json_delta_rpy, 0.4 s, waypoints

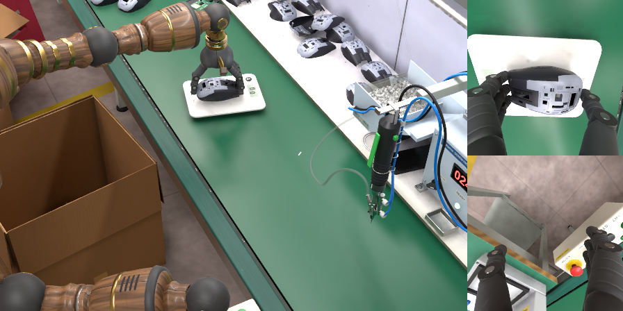R 692 -58 83, 0 0 -100, 0 100 0, 126, tips 0 -75 145, 23 74 147, 0 74 147, -23 74 147. L 392 825 49, 0 0 -100, -88 -47 0, 114, tips 0 67 146, 23 -65 147, 0 -64 147, -23 -64 147. Camera 971 -755 1353, -23 69 -68, 95 32 0

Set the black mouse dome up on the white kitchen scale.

{"right": {"position": {"x": -0.8, "y": -1.4, "z": -0.5}, "rotation": {"roll": 0.0, "pitch": 0.0, "yaw": -0.1}}, "left": {"position": {"x": 0.6, "y": -0.5, "z": -9.2}, "rotation": {"roll": -0.1, "pitch": 0.0, "yaw": -0.1}, "grip": 0.79, "thumb": {"thumb_x": 0.0, "thumb_y": -16.6, "thumb_z": 3.3}, "index": {"index_x": 0.0, "index_y": 9.2, "index_z": 1.7}, "middle": {"middle_x": 0.0, "middle_y": 10.2, "middle_z": 1.9}, "ring": {"ring_x": 0.0, "ring_y": 9.4, "ring_z": 1.8}}}
